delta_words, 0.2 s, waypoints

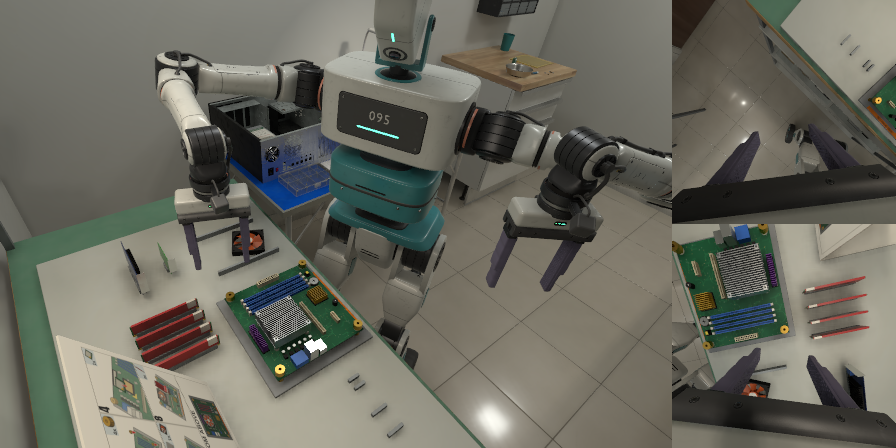R -196 586 594, 1 100 -2, -96 0 -28, 85. L 369 505 493, 0 100 0, -100 0 3, 90. Base. Camera 703, 4 63 78, 100 -7 0

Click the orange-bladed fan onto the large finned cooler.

R right 14 down 31 away 114 tipaway 0 open 5 L right 0 tipaway 0 B500500499
